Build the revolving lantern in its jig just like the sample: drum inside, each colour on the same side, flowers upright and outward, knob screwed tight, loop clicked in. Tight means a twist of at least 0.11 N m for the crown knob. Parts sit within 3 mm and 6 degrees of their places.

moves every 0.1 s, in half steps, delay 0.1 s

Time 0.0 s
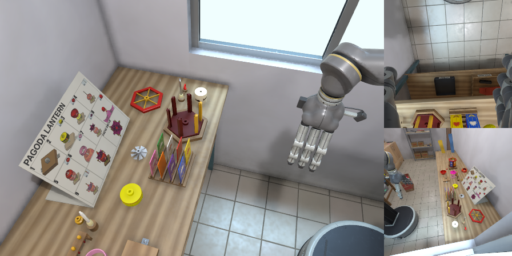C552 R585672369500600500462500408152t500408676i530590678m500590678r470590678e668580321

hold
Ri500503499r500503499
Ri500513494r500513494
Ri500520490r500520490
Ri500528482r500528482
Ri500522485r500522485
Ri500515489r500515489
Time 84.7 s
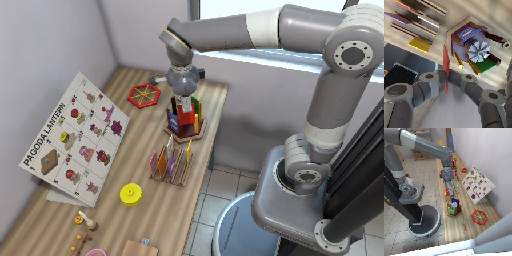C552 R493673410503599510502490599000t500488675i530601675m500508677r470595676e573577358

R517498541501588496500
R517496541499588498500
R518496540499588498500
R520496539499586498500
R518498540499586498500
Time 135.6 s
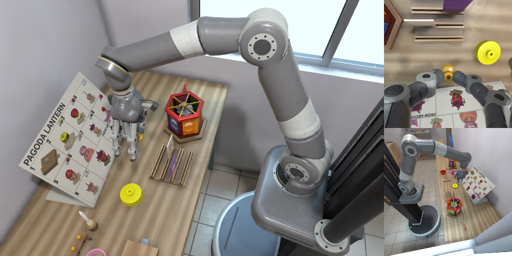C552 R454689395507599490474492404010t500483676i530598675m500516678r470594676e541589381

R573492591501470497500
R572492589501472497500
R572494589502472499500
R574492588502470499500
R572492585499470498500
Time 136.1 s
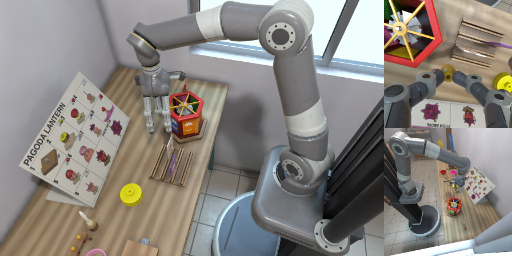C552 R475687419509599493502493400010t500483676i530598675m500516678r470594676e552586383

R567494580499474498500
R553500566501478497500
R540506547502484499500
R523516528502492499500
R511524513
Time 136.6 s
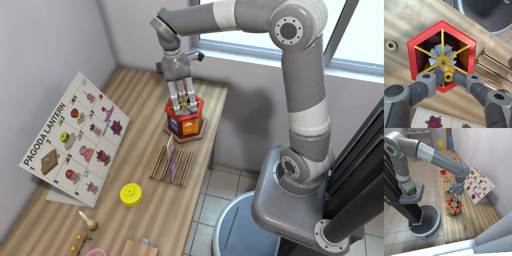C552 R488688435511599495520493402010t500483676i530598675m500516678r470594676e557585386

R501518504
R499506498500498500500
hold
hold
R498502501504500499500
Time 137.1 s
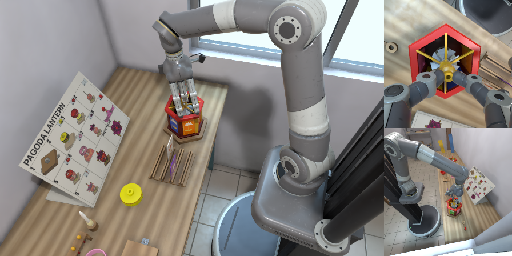C552 R489690435511599495521493403010t500483676i530598675m500516678r470594676e557586387

R500506500506500498500
R499508498506500498500
R500508500506500500500
R500508500
R500510500
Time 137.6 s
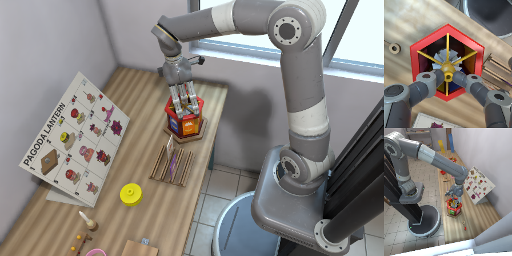C552 R489692435512599500521497402010t500483676i530598675m500516678r470594676e556585386

R500512500
R500512500
hold
R500502500
hold
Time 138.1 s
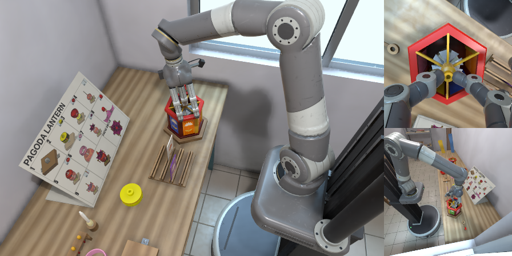C552 R489695435512599500521497402010t500483676i530598675m500516678r470594676e556586386

hold
R500498500t500505498m500494498
R500498500499500503500t500501500m500499500
R503498497500500513500t500499500m500501500
R507500495502500523500t500497500m500502500
R507502495502500518500t500496500m500503500
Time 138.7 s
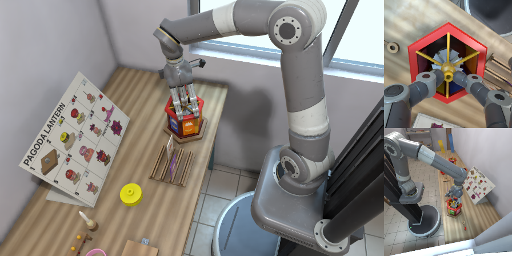C552 R489694435506600500521499402012t500481676i530598675m500517678r470594676e560584383

Rt500493500i500505497m500507500r500506498
Rt500486499i500515491m500512500r500518491
Rt500485499i500516490r500518490
Rt500492500i500515490r500516490
Rt500489504i500511492m500511503r500510493
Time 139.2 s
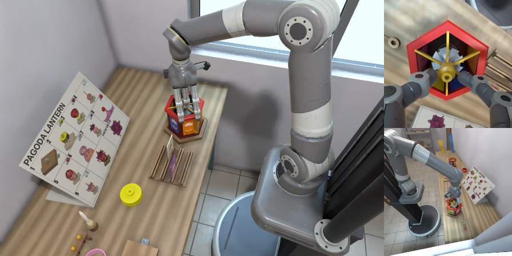C552 R489695435500600501521501402037t500468675i530612667m500529678r470610668e561583382

Rt500473506i500509493m500529505r500509494
Rt500453503i500507494m500542503r500508494
Rt500449497i500505495m500551497r500507494
Rt500464496
Rt500482496r500503497
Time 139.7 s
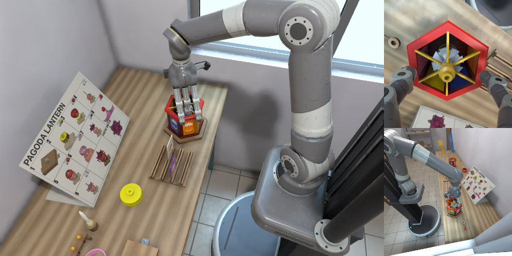C552 R489695435500600501521501402133t500421680i530623658m500578681r470622659e561583382

Rt500490497m500507498r500504496
hold
Rt500501498m500496500r500503497
Rt500511499m500488500
R500502500
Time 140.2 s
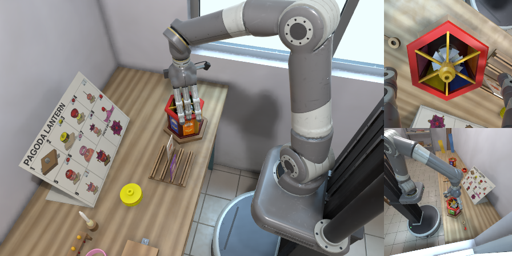C552 R489695435500600501521501402152t500410677i530624657m500587679r470621660e561583382

Rt500510499m500490499
R500504500t500508499m500489499
Rt500508500m500489500
R500502500t500507500m500488500
R500502500t500507500m500487500
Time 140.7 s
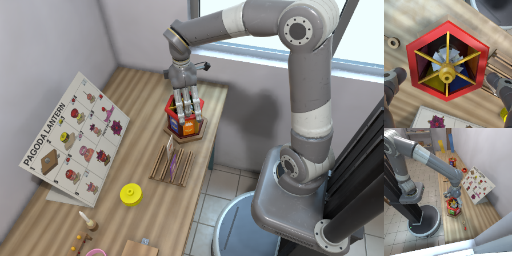C552 R489695435500600501521501402120t500425676i530624657m500569678r470621660e561583382

R500504500t500507500m500488500
Rt500507500m500488500
R500502500t500508499m500488500
R499502498t500509499m500488496
R499504498t500510500m500488491
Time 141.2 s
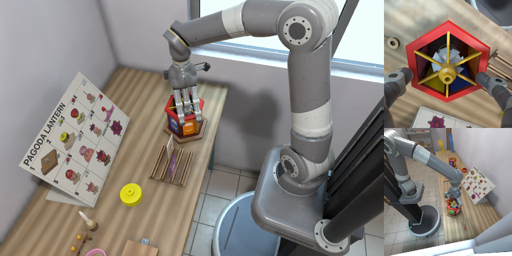C552 R489696435500600501521501402092t500435676i530624657m500551678r470621660e561583382

R500504500t500510500m500487484
R500504500t500510500m500488486
R502508499t500510500m500489491
R502512499t500511494m500490496
R500514500t500512489m500494499
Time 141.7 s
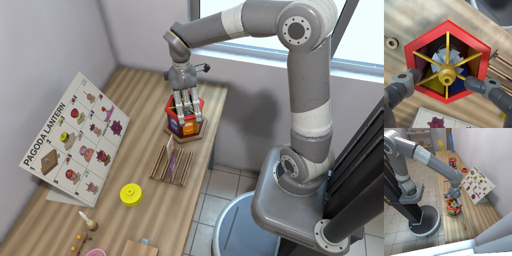C552 R489698435500600500521500402059t500448676i530624657m500531661r470621660e560584383

R500514500t500512485m500495500
R500510500t500513486
Rt500510491
Rt500508496
Rt500498500m500496500
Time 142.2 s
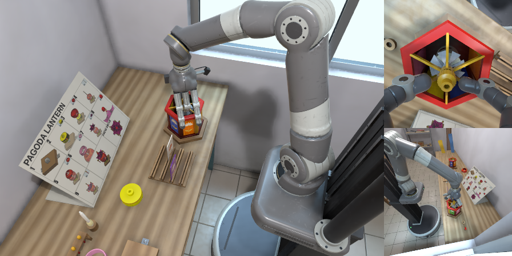C552 R489700435500600501521500402034t500467658i530624657m500525660r470621660e560584384

Rt500498501m500495500
Rt500503501m500495500
Rt500507500m500495500
Rt500507500m500499500
Rt500506500
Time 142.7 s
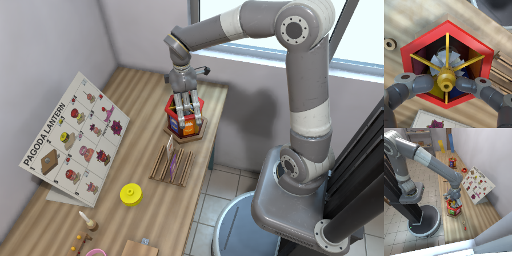C552 R489700435500600501521500402026t500471658i530624657m500520661r470621660e560584384

Rt500505500
Rt500501500
Rt500501498i500499501m500494497r500503497
Rt500503497i500496503m500490495r500499501
Rt500506497i500493505m500487494r500495504
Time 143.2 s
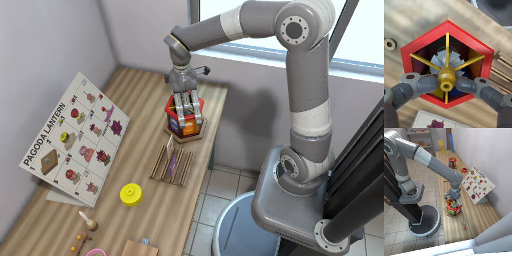C552 R489700435500600501521500402021t500474658i530623658m500519660r470620661e560584384

Ri500492506r500493506
Rt500505498i500493505m500492497r500493506
Rt500503499m500496499r500496503
Ri500497502r500500499
R500500500498504501500r500502498
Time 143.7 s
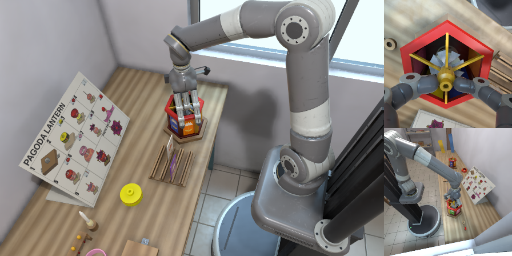C552 R489700435500600501521501402020t500475658i530614664m500518660r470612667e560584384

R500502500498522501500
R498502501500546500500i500500501m500495498r500498501
R497502499500572500500
R498502501500592500500
R498502501500600500500i500497502
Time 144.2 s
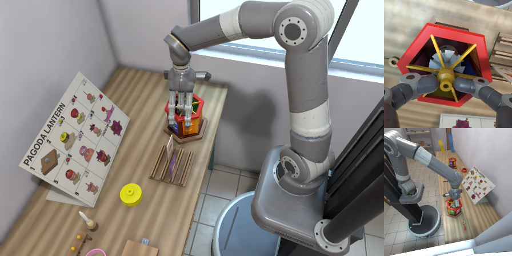C552 R489700435500600500469500405020t500475658i530614665m500518660r470611667e558584383

R498502501500600500500
R499502503500600500500
R499502503500600500500
R499502503500600500500
R501502502500602500500
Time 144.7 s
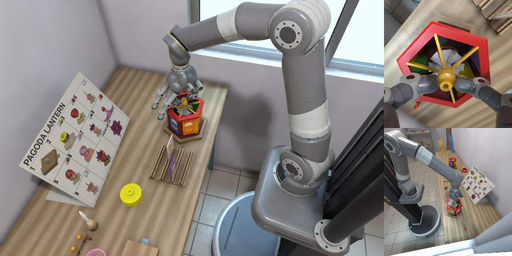C552 R488700435500600500404500472020t500475657i530612666m500518660r470611667e556584381

R501502502498600501500
R501502502498600501500
R503502501500600500500
R503502501500600500500
R503502501500600500500e497500499
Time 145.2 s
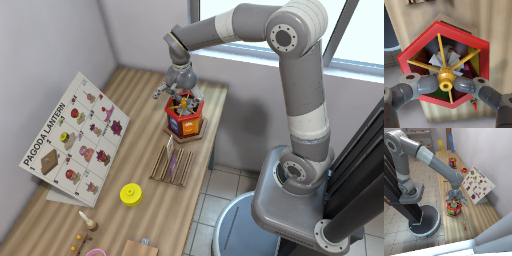C552 R489700436500600500422500563020t500475657i530612666m500518660r470611667e554584378

R503502501500600500500
R503502501500600500500
R502502499500600500500
R504502499500602500500
R504502499500600500500
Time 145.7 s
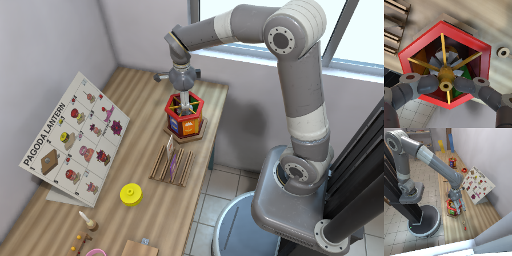C552 R489700436500600500509500600020t500475658i530612666m500518660r470611667e552584377

R501502497500600500500
R501502497500600500500
R501502497500600500500
R501502497500602500500
R501502497500600500500
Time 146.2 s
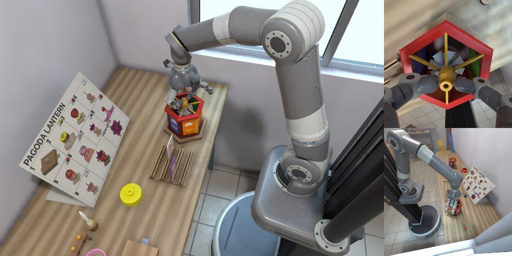C552 R490700435500600500587500549020t500475658i530612666m500518660r470611667e551584374

R501502496500600500500
R499502496500600500500
R499502496500600500500
R499502498500574500500
R499502498500532500500
